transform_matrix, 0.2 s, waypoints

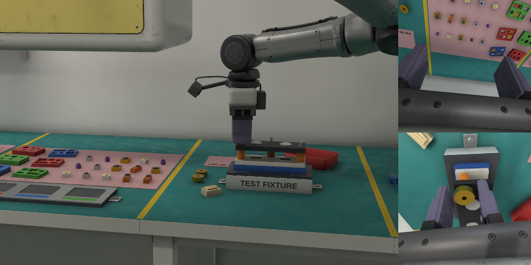R 448 -182 111, 0 0 -100, 99 14 0, 36. L 448 107 295, 0 0 -100, 0 100 0, 94. Base. Camera -658 -294 369, 96 18 -22, 18 -98 0
right matrix: -0.139 0.990 -0.002 0.448 0.990 0.139 0.002 -0.182 0.003 -0.002 -1.000 0.111; gripper: 0.036
left matrix: -1.000 0.000 0.000 0.448 0.000 1.000 0.000 0.107 0.000 0.000 -1.000 0.295; gripper: 0.094
base: 0.000 0.000 0.000

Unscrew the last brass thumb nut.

right matrix: -0.541 0.841 -0.003 0.448 0.841 0.541 0.001 -0.182 0.002 -0.002 -1.000 0.111; gripper: 0.015
left matrix: -1.000 0.000 0.000 0.448 0.000 1.000 0.000 0.106 0.000 0.000 -1.000 0.295
